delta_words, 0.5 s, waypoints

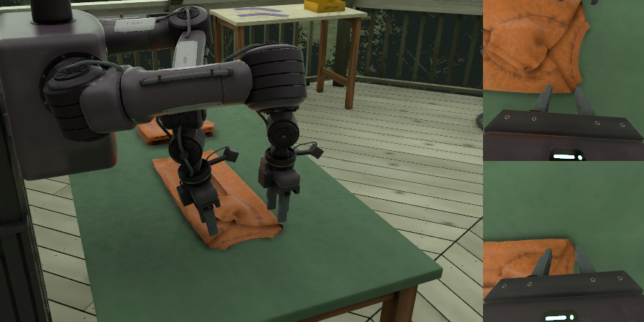R 83 612 1006, -2 100 4, 39 5 -92, 44. L -72 611 950, 17 98 12, 39 5 -92, 43. Base. Camera 664, 0 43 90, 100 0 0

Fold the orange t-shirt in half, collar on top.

R left 2 down 35 tipaway 2 tipleft 1 L right 4 down 33 near 6 tipaway 2 tipleft 1 B500500500
